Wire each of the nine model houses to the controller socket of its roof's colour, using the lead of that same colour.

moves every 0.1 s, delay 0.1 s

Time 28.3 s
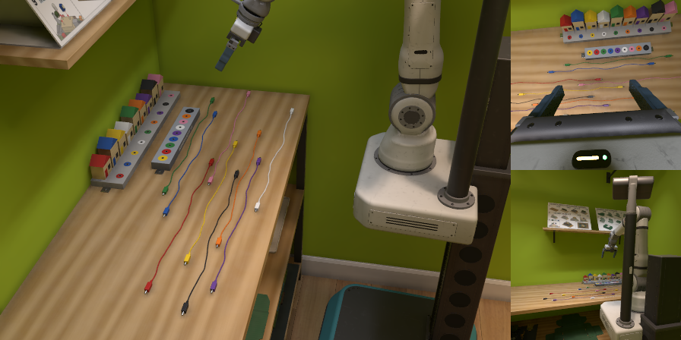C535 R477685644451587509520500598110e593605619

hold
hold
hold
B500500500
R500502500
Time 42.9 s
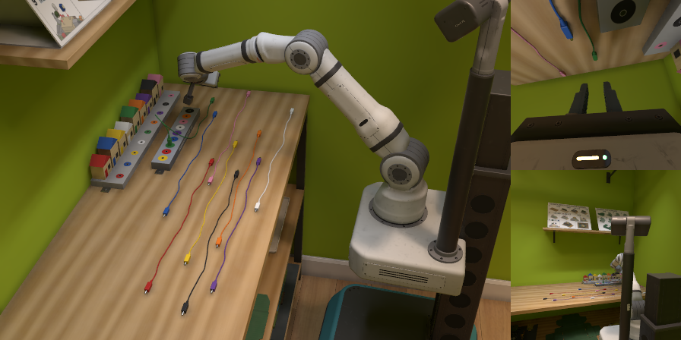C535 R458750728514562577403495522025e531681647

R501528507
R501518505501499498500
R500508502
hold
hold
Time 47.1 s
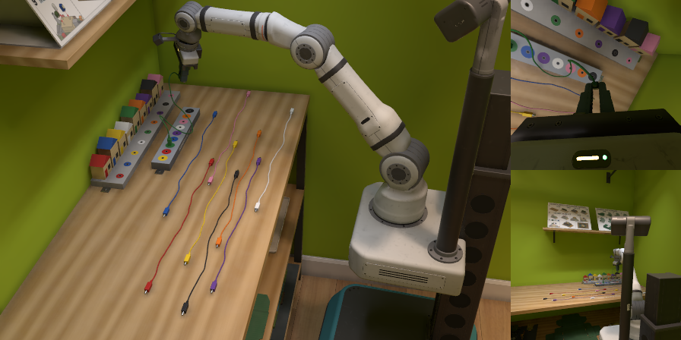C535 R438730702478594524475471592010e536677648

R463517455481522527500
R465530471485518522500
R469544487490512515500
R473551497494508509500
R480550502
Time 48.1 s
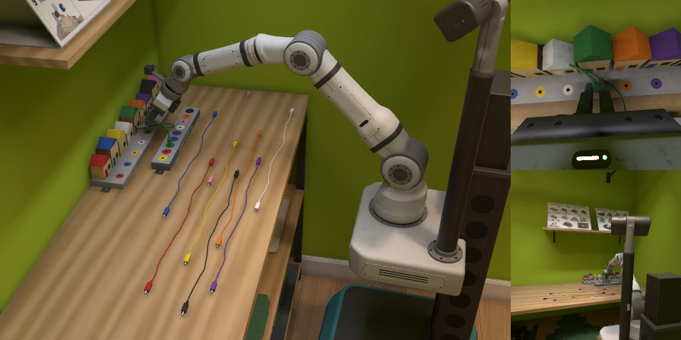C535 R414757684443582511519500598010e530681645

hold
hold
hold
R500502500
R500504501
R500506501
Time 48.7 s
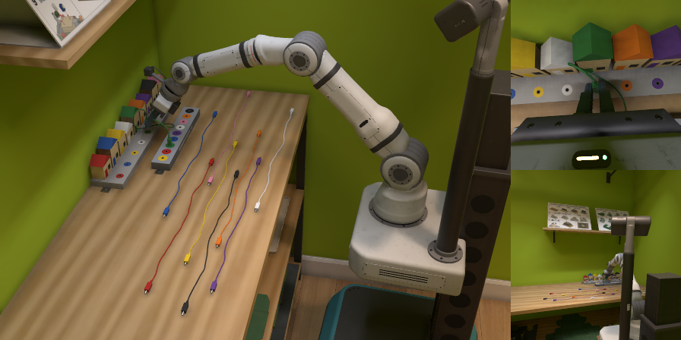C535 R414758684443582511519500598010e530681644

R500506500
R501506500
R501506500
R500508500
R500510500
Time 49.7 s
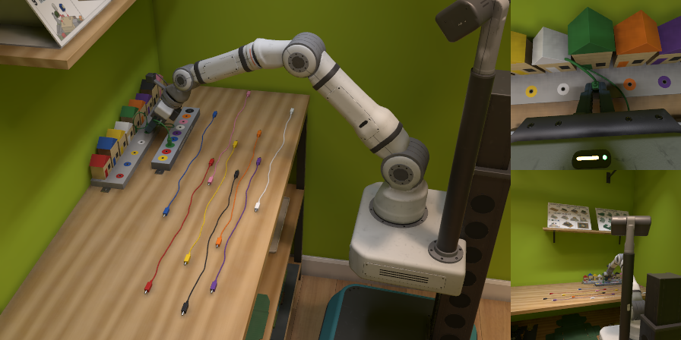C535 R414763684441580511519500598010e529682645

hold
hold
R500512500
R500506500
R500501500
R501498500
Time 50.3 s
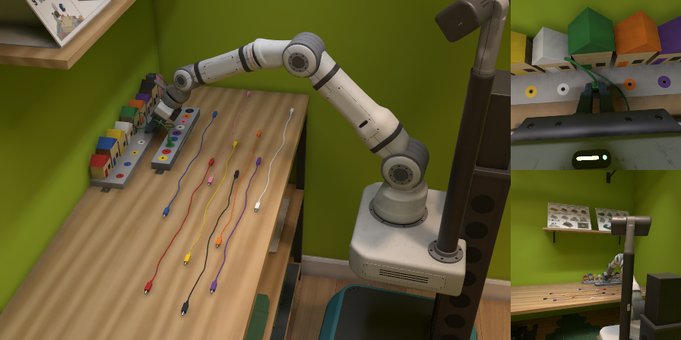C535 R414763684442580512519500598010e529682645

hold
hold
R500498500500500499512
R500499500
R501500500500500500500
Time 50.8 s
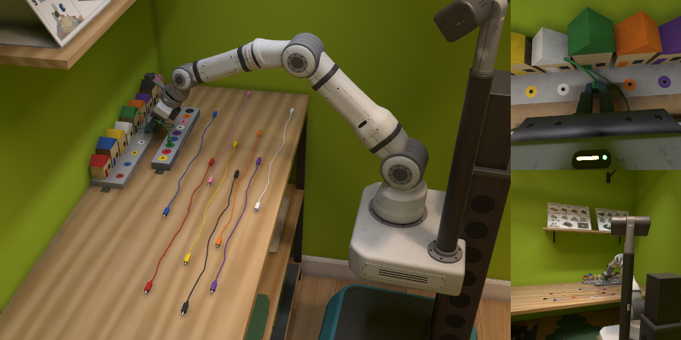C535 R414763684443582511519500598013e529682645

R501500500
R503495500
R507490499
R516478497
R524466495
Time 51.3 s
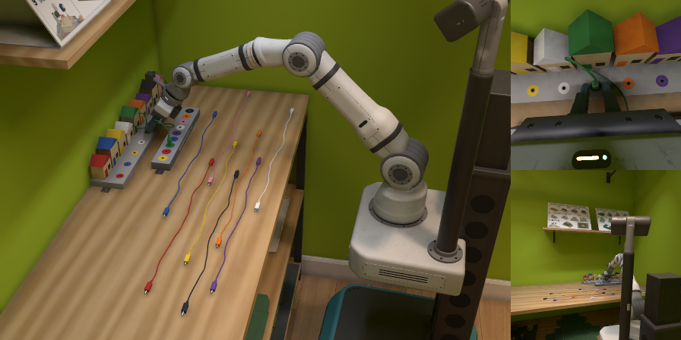C535 R415761684443582511519500598022e530681645

R532453494501499499500
R537449494502498497503
R538450494505494492500
R537456496509489486500
R534468503514482478500
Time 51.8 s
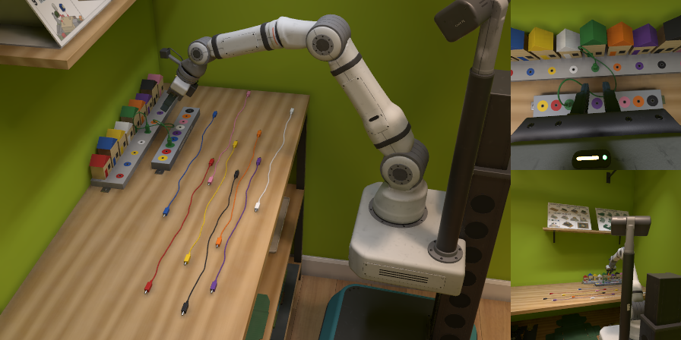C535 R430739681446584512516496599023e546667639

R533479512518477473500
R533491522520475470500
R532500530521475469500
R532505535521475468500
R530508536521474468500
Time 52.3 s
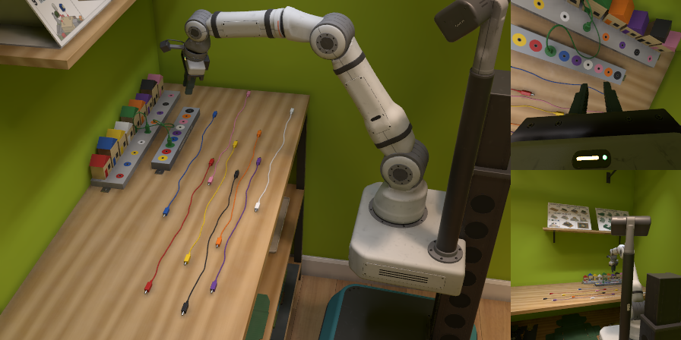C535 R447730687480595525471470591025e546667639

R526513533522473468500
R521519527522473467500
R513527519522474467500
R508533514522474469500
R504538510520476472500
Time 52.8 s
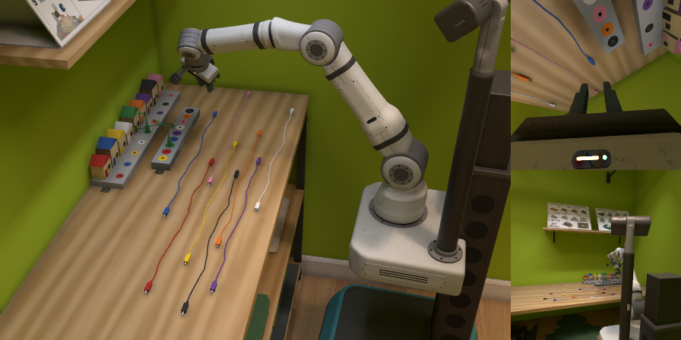C535 R459737702512582556420475554025e539671638

R502539508517480475500
R501538508512485482500
R501535508508490489500
R502526506504495495500
R501518504
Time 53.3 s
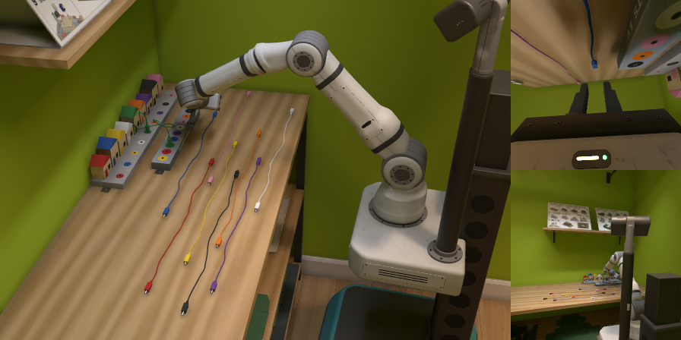C535 R461756706517559579402499521025e531678637

R500508502
hold
hold
hold
hold
R501502505500500500493
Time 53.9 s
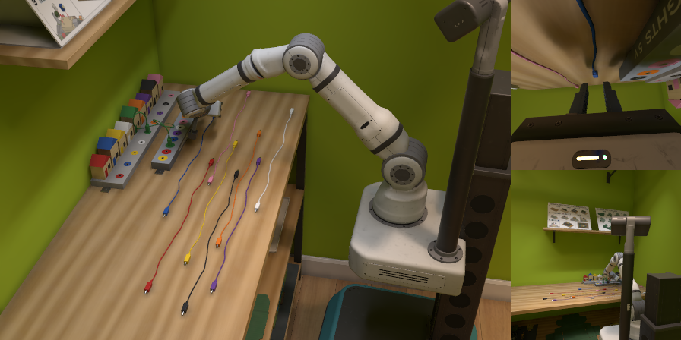C535 R461761707517557580402500520025e529680638

R503505511
R504509519500499500500
R505512523
R504514519
R503514512
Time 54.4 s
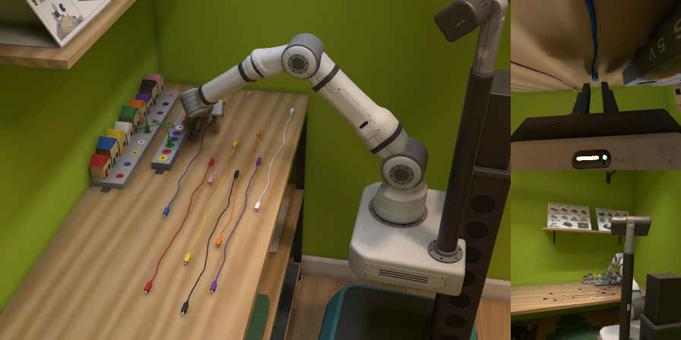C535 R463765715516557580402500519018e529681641

R501511505
R501507502
R500503501
hold
hold
R500502501500500500482
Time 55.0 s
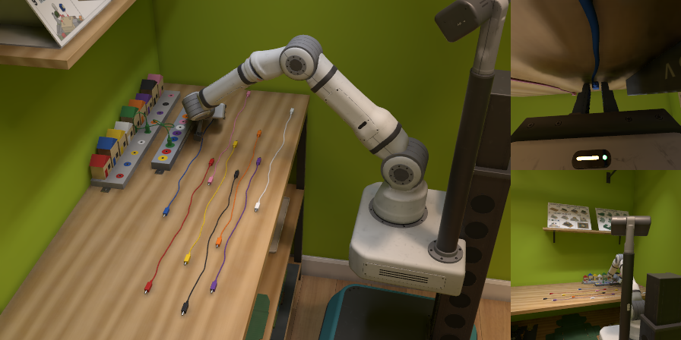C535 R463768717516557581402500519018e527683643

hold
hold
hold
hold
hold
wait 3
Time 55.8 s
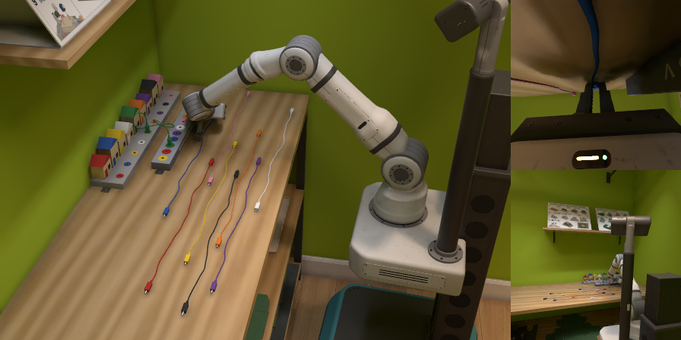C535 R463768717516557581402500519010e527683643

hold
R500498501
R500492500
R500481499498502503500
R501469497496505506500
R501459496492510512500
R500452494487515518500
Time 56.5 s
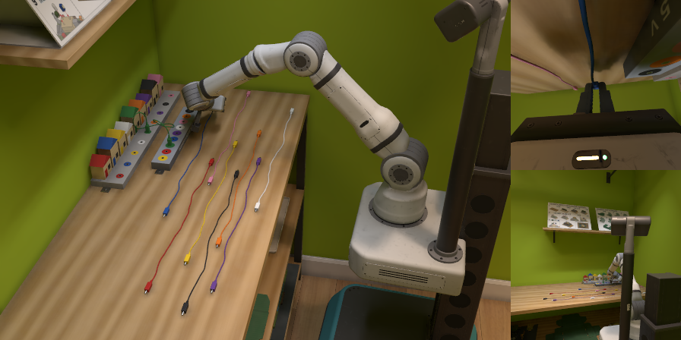C535 R463760716516561578403496523010e530680643

R499449492483520524500
R498451489481523527500
R495458482481524528500
R491466474481524528500
R486478461480525529500
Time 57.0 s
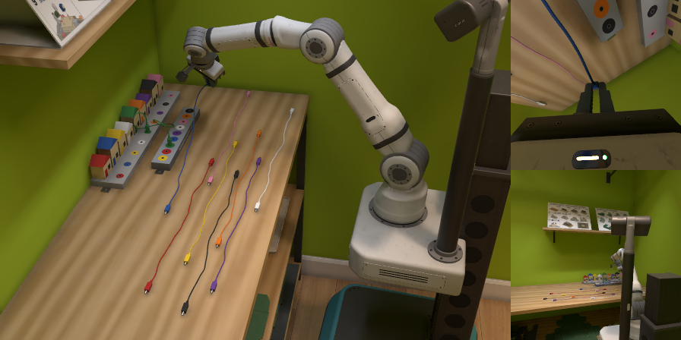C535 R461736710507585551427469561010e541671643

R483488451479525530500
R481495444479525530500
R480498443480525529500
R479501445480524529500
R478504448480523528500
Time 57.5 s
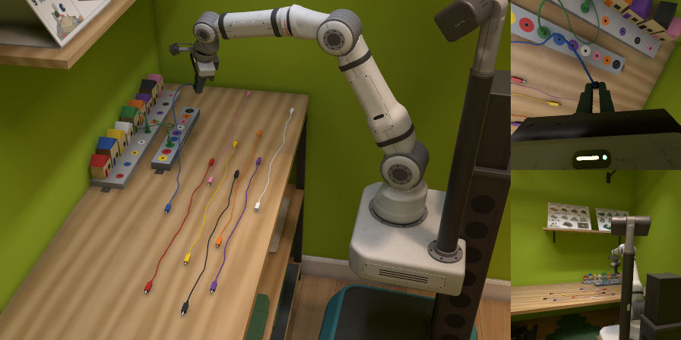C535 R452731686476594523479472594010e551664638

R477512458482522526500
R476523470484519523500
R475536484488514517500
R477544495492509512500
R481546500496505506500
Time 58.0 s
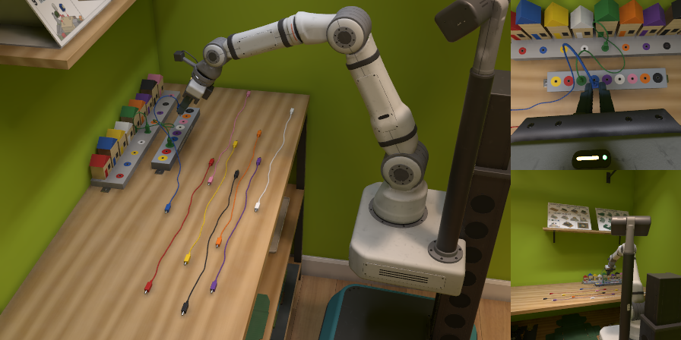C535 R440741670447584512518497598010e556660633

R486539502
R493525501
R497514501
R500506500
hold
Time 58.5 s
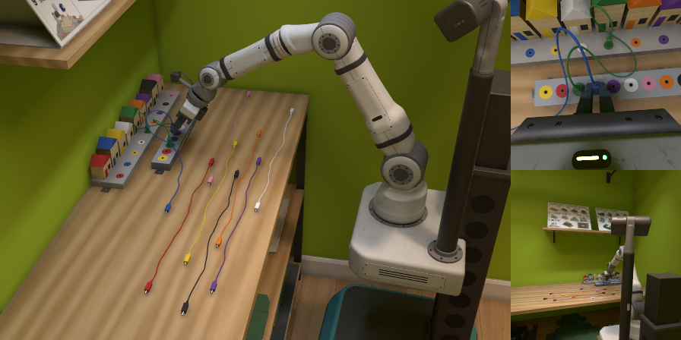C535 R435756671444582512521500598010e547665636

hold
hold
R500502500
R499504499
R499506499
R500506499
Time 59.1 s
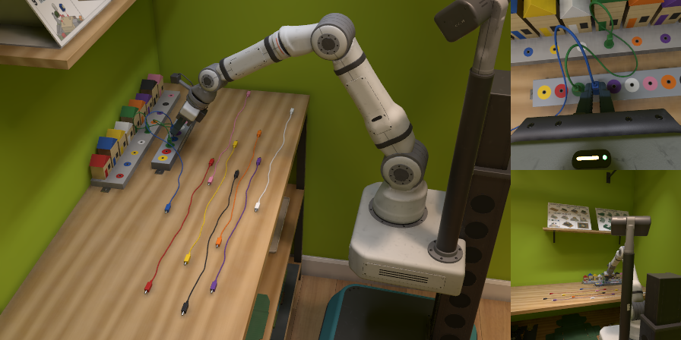C535 R435757670444582512520500598010e547666636

R501506500
R500506500
R500507500
R500509500
R500511500
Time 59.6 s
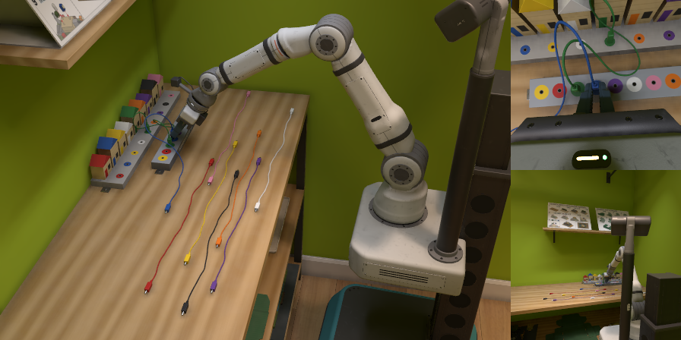C535 R435760670444582512521500598010e545666636

R500512500
R500514500
R500514500
R500515500
hold
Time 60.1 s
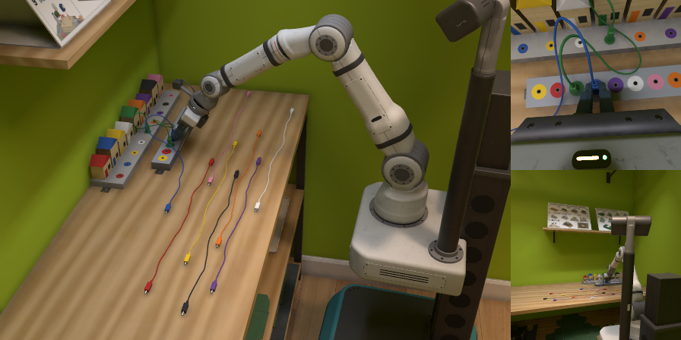C535 R435761670442580512521500598010e545667637

hold
R500509500
R500504500
R500501500
R500498500
R500497500
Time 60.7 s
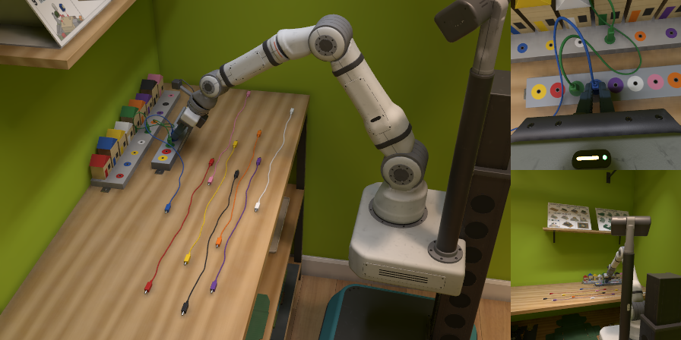C535 R435761670443582512520500598010e545667636

hold
hold
R500498500500500501512
R500499500
hold
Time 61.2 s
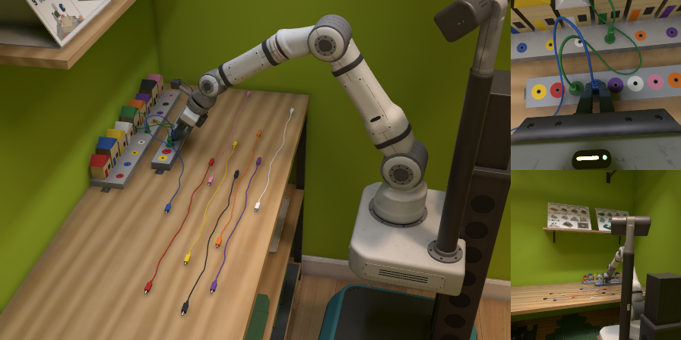C535 R435761670444582512521500598011e545667636

R501499499
R503496499
R507491498
R514481498
R521470496
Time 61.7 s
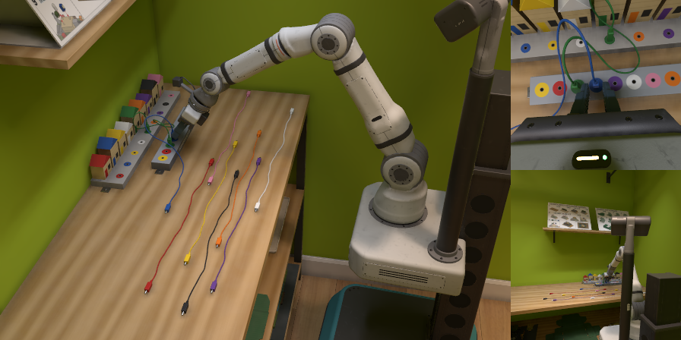C535 R437758670444582512521500598022e547666636

R529458494498501498500
R534453492495504496503
R533455486489509492500
R527462477483515488500
R514474463476520483500
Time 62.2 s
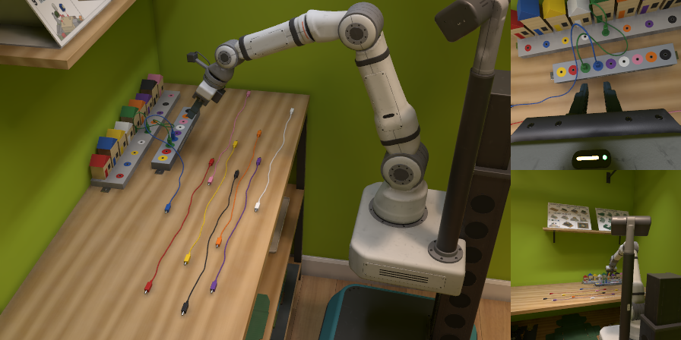C535 R451738665450586508529508595025e562657631

R502485452472523480500
R492495442470524478500
R486499437470524478500
R484500434470524479500
R483500434470524479500
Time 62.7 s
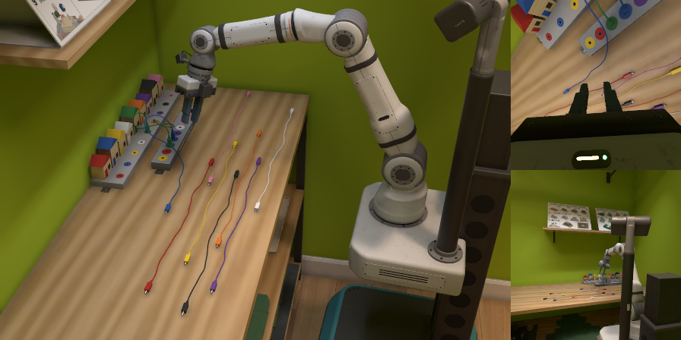C535 R450732639479595477569531565025e554660630

R483502435470525479500
R483507439469525478500
R485518449469525478500
R488530461469525479500
R492542473473523482500
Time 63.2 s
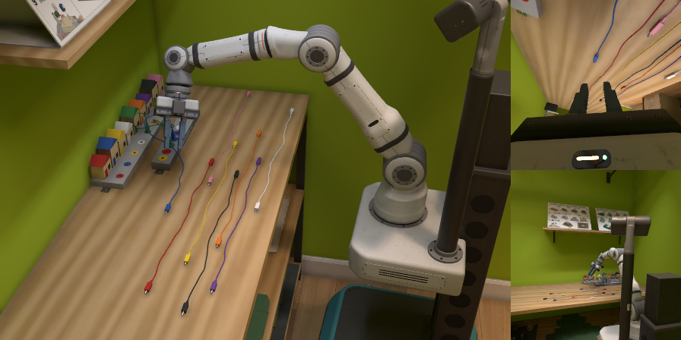C535 R442736610492578438597521514025e538670629

R494548482477519485500
R496546488484513489500
R497540492490508493500
R499527493495504497500
R499517496
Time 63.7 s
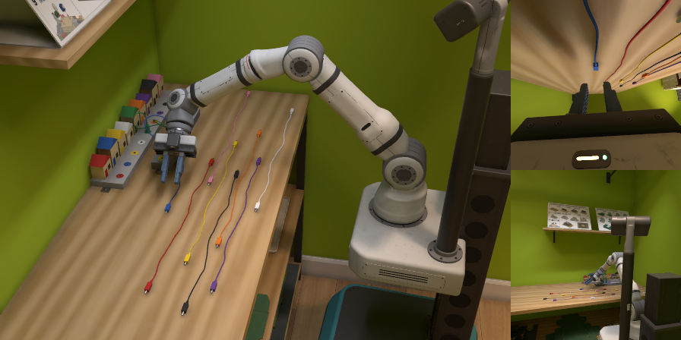C535 R440758603488558419599500485025e528679633

R500508498
R500503499
hold
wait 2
R500502495500500500493
R499505489
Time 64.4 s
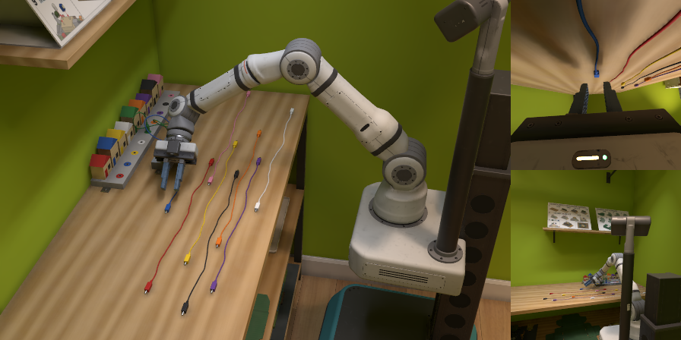C535 R439761602487557419599500484025e527681633

R498510481
R497513477500501500500
R498514480
R499514487
R500511494
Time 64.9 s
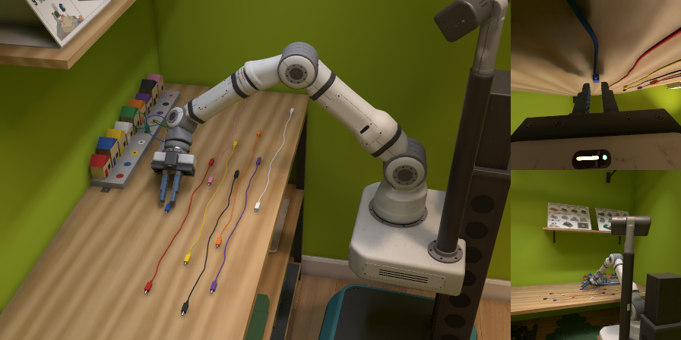C535 R438766593487557419599500484018e525682629

R500508497
hold
R500503500500500500482
hold
R499503500501500500500
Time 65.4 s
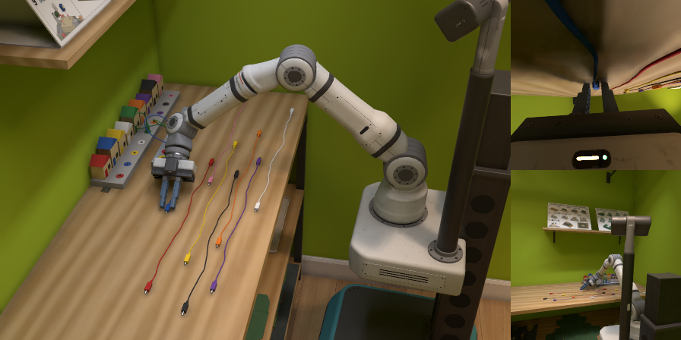C535 R438768592487557419599500484016e523683628

hold
hold
R499503500
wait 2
R499498500
R499492500
